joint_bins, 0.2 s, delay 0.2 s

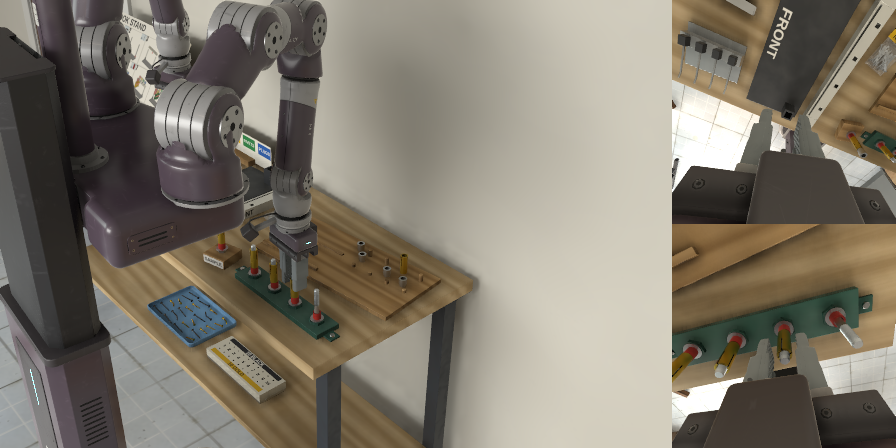R joints -28 58 31 105 0 -13 28, 294 -66 824, -1 0 -100, 0 -100 0, 27. L joints 42 25 38 98 0 19 -22, 320 421 982, 0 0 -100, 34 -94 0, 27. Torso joints 842. Base. Camera -435 -1180 1749, 51 69 -52, 80 -60 0

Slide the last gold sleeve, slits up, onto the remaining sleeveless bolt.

138 119 120 128 128 144 118 73 128 128 128 128 128 128 129 73 128 128 128 128
